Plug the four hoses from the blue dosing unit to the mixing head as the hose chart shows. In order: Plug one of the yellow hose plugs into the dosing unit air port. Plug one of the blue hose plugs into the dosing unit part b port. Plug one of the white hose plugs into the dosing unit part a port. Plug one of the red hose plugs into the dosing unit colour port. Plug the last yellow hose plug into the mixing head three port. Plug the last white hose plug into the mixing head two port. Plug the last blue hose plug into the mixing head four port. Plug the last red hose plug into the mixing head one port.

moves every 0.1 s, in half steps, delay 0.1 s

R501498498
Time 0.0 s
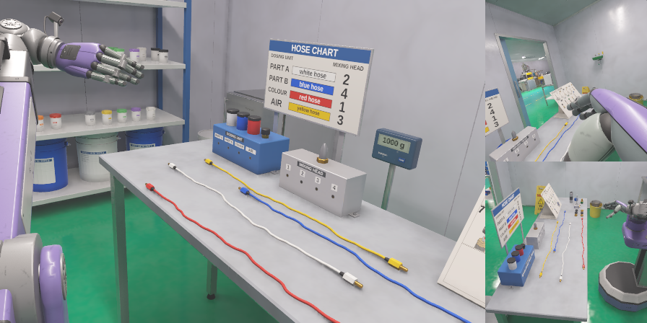C521 R440538472570551550569471433094t515490622i521603619m504605623r487605619l472601598e393534442

B500501500
B499505499
B498510498
R500500500 B497515497
B496519495
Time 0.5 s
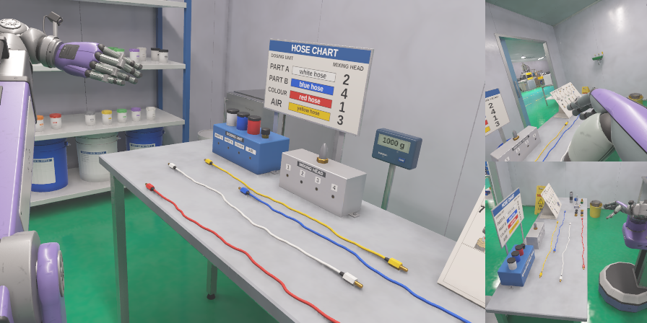C521 R438538474570551550568471433094t515490622i521603619m504605623r487605619l472601598e392534444

B495524494
B494529494
B493533493
B492537491
B491541490
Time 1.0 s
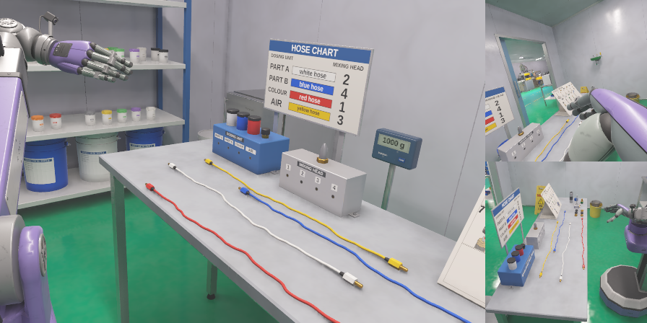C521 R430538484571551548567471431094t515490622i521603619m504605623r487605619l472601598e384534454

B491545490
B490548489
B489552488
B489555488
B489557487
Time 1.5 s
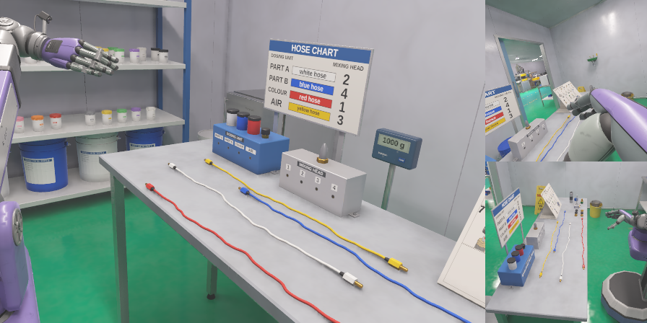C521 R417538502573551545564471428094t515490622i521603619m504605623r487605619l472601598e370534473

B488559487
B487561486
B487563486
B487564486
B487564486
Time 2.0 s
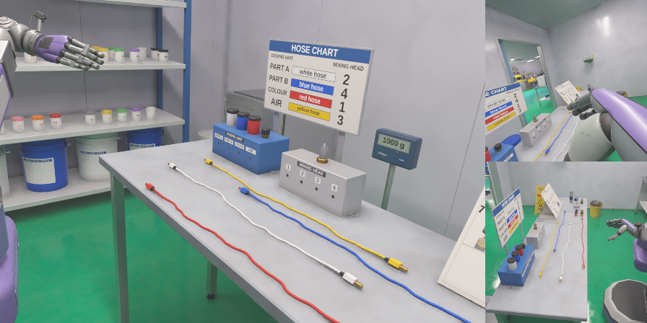C521 R402538526576551541560471425094t515490622i521603619m504605623r487605619l472601598e354534499

B487563485
B487564485
B488564486
B488563486
B487562486
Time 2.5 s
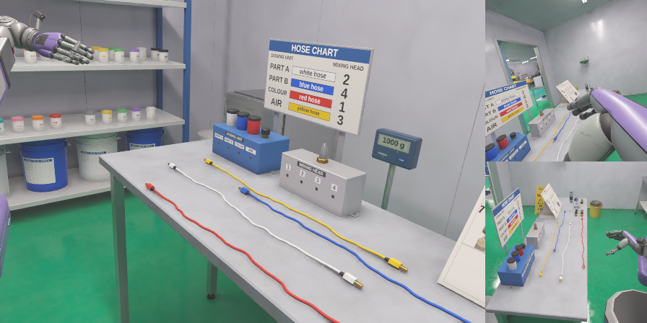C521 R387538552578551537556471422094t515490622i521603619m504605623r487605619l472601598e338534528

B488560486
B488558487
B489556487
B489553488
B490550489
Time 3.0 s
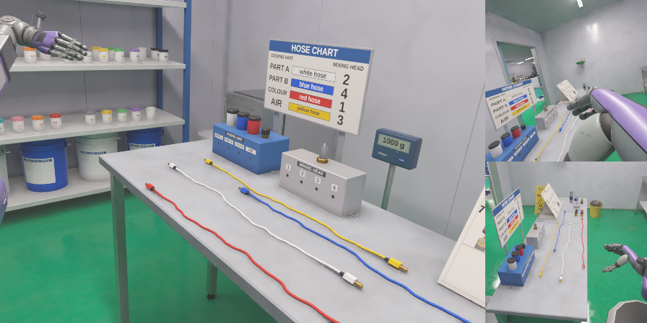C521 R375538576580551533552471419094t515490622i521603619m504605623r487605619l472601598e324534555

B490547489
B491543490
B492540491
B493535492
B494531493
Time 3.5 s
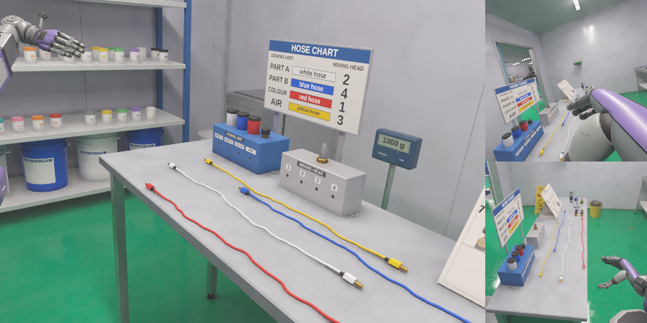C521 R367538594581551530549471417094t515490622i521603619m504605623r487605619l472601598e315534576

B494526494
B495522495
B496517496
B498512498
B499507499
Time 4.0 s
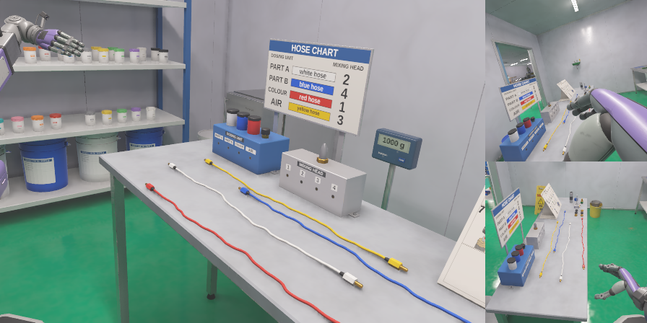C521 R362538604581551528547471417094t515490622i521603619m504605623r487605619l472601598e310534588

hold
hold
hold
Rm500498500
Ri498500500m500480500r500490503l500497501
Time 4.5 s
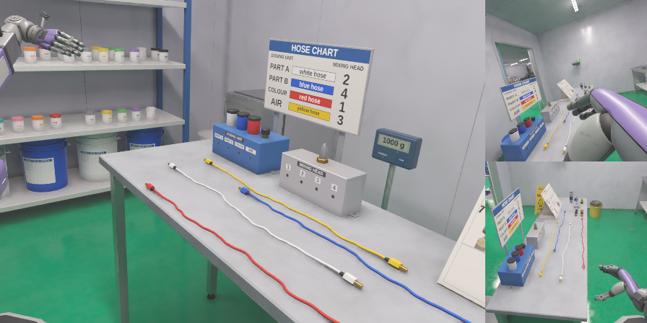C521 R362538605581551528547471416094t515490622i521603619m504605623r487605619l472601598e309534589

Ri496500500m500457492r500466500l501481506
Ri495500499m502440473r502438482l505453501
Rm502453468r503440465l509438479
Rm502474476r504459459l509451471
Ri499500500r503484472l507475471
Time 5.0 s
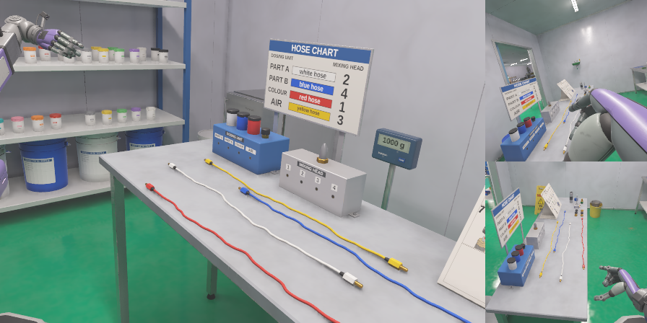C521 R362538605581551528547471416069t515490622i516603619m506543598r490540599l477547595e309534589

Rm501496492l503493485
Rt500501500r500499495l502498493
R506502500497500503500t500504500i500496501m500498495r500500498
R516508503494498506500t500508500i500493502l501500498
R527514507490496511500t500510500i500491503
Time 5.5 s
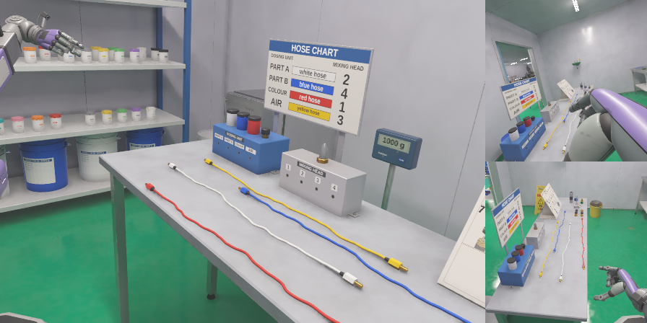C521 R363538605581552528547471417062t515492622i516601619m506537587r491531579l481532571e310534590

R535520510487494514500t500511499i500492502
R542526513481492519500t500510495i499492500
R552534516478490522500t500511488i499491493
R555538517476488526500t500510487i500490488
R556540515476488526500t501510489i501489485
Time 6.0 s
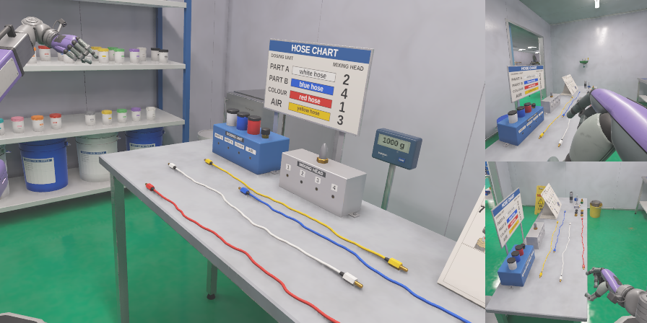C521 R373546609569568523558466426038t515510615i515587619m506536587r491531578l481532571e319534592

R559540512476486526500t501510493i502490489
R559542512476486527500t502510495i502490494
R558542510478486526500t501510497i501490498
R559544508480484527500t501510498i501495499
R559546506480482527500t500504499i500495500
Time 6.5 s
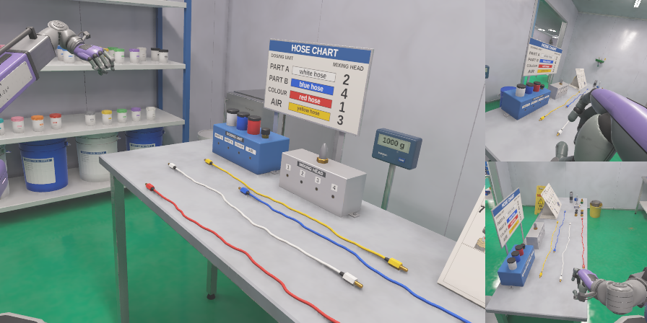C521 R387558612549586513574468441015t517524604i517572605m506536586r491531578l481532571e335535596

R560546504481482529500i500495500
R559544501483480530500i500495500
R559544500484480528500t500501500
R560546498486480527500t500499500
R560546498488478528500t501504499i501494498m500499498r500499498l501500499
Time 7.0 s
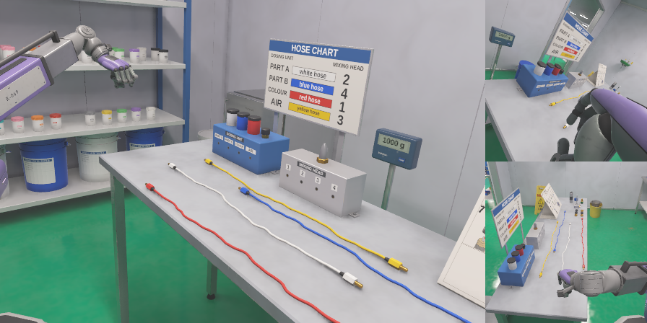C521 R402571613523597504589480459009t517528604i518566605m506536586r491531578l481532571e355537597

R561544494490476528500t500501500i500499500m500500501r500500499l501500500
R564544493492476529500t500502500i500498499m501500500
R563544488495476528500i500503501m500501501
R567546485495474526500
R567544483498474525500
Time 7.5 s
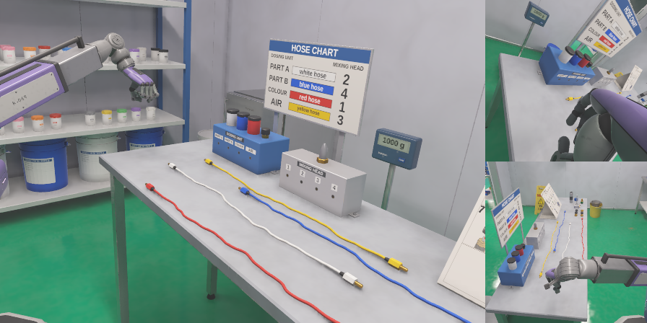C521 R417584612497600498598502480006t517530604i518565605m506536586r491531578l482532570e377540594

R569544479502474526500
R572544476504472525500
R573542473507472523500
R576540469512472521500
R580538464514472520500
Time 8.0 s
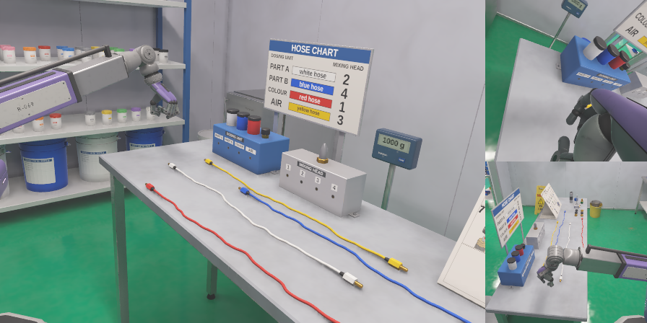C521 R435596606475597496597525505007t517530604i518566605m506537586r491531578l482532570e402546585

R584536459517470517500
R588536454521470514500
R588534448522474510500
R590530442525476507500
R590526436527478503500
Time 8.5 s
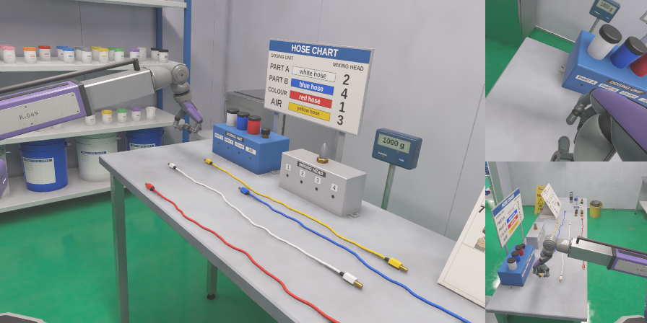C521 R457606595462593504587534534007t517530604i518566605m506537586r491531578l482532570e430554568

R589524434528480499500
R585522432527484497500
R582518429526486492500
R575514431524490491500
R562510437520494490500
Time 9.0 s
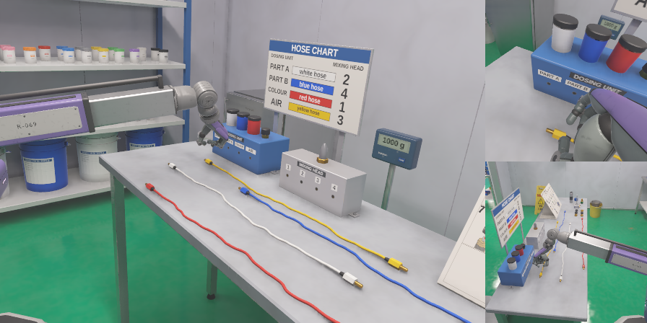C521 R480612579462591519580522555007t517530604i518566605m506537586r491532578l482532570e453564544

R547508451516496491500
R535506461513496494500
R521502476508498496500
hold
hold
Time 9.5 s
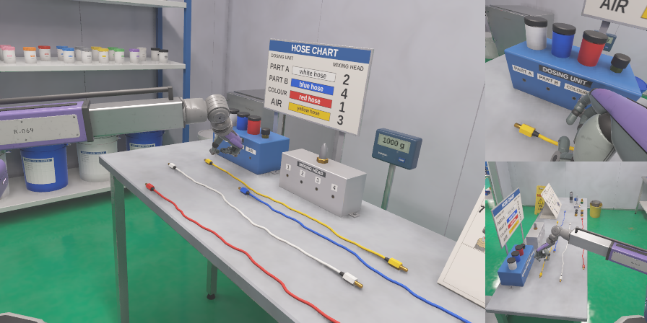C521 R490614569466590529579511560007t517530604i518566605m506537586r491531578l482532570e463569528

hold
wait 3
R497496497
hold
hold
hold
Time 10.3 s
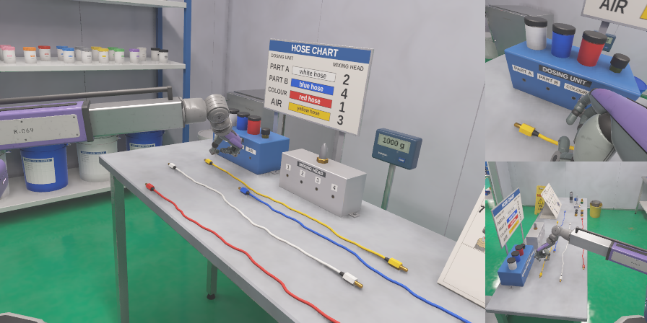C521 R490614569467590528579511560007t517530604i518566605m506537586r491532578l482532570e463569528

R490508511
R481520523
R472532532501498498500
R469536536
R472538532
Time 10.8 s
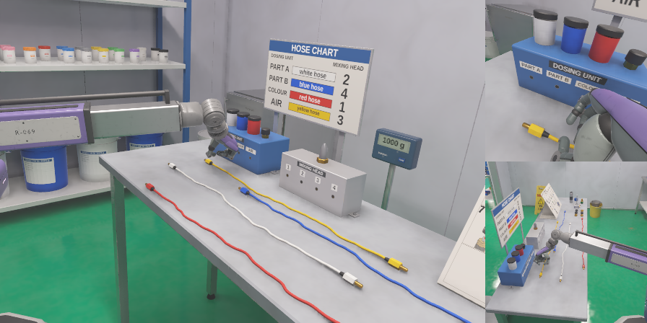C521 R486619574467590528579510560007t517530604i518566605m506537586r491531578l482532570e460573532

R481536523
R489530513
R494522506
R496518501
R498514499
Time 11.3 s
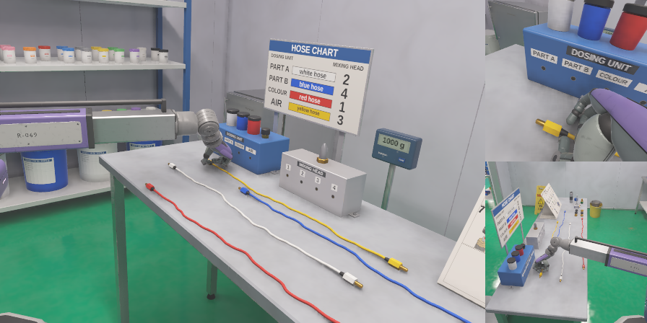C521 R483627579467590528579510561007t517530604i518566605m506537586r491531578l482532570e456581537

R498508499
Ri499501500
Ri499501501
Rt500501500i499499501
Rt500505500i500496500
hold
Ri500496500
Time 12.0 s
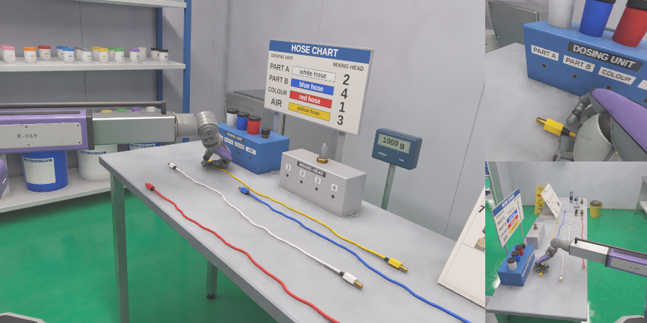C521 R482629580467590529579510560005t517531604i518564604m506537586r491531578l482532570e455582537

Rt500502500i500496500
Rt500502500
Rt500502500i500496500
Rt500503500i500496500
Rt500502500
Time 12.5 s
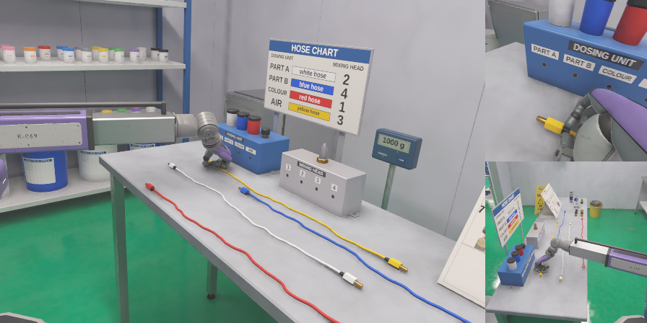C521 R482629580467590528579510561000t517536604i519558603m506536586r491531578l482532570e455583537

Rt500501499i500499499
Rt501503498i501497498m500499497r500499497l501500498
Rt501507496i501493496m500498496r500499496l502499496
Rt501506497i501494497m500498496r500499496
Rt500503499i500497499m500498496r500499496l502499496
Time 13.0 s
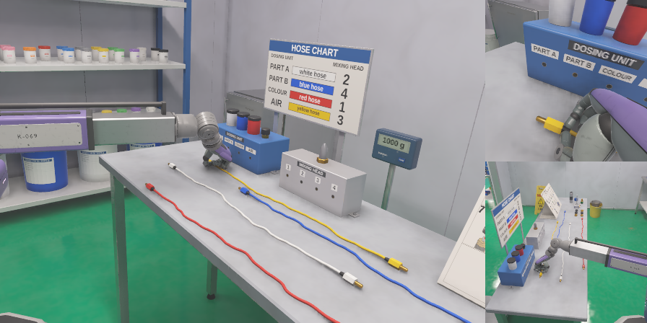C521 R482629580467590528579510561000t518537603i519556603m506535584r491531575l482532568e455583537

Rm500498496r500499496l501499496
Rm500499496r500499496
Ri501497498m500499496r500499496l501500498
Rr500500496
R499492497
R499484497500504500500
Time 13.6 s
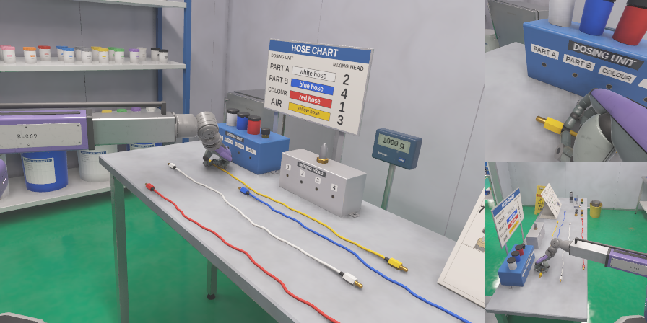C521 R482629580467590528579510560000t517538604i519556604m506533578r492529571l483531562e455583537

R499472497500510500500
R499464496501514498500
R500458494499518497500
R503458491498524499500
R505462487500530500500
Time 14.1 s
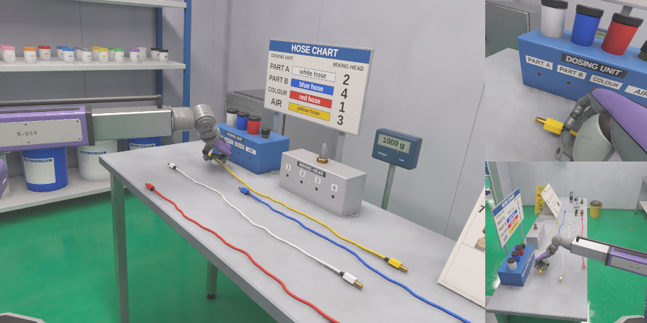C521 R483622579470590531584510553000t517537604i520556604m506533577r492530570l483531562e452577537

R507468481500534500500t500504498i500496498m500500499r500500497
R507472479498538499500t500503498m500500498l501500500
R507476479498538499500
R508482477498538499500t501504498
R508488477498538499500t501505498i501495497m500500498r500500496l500500499
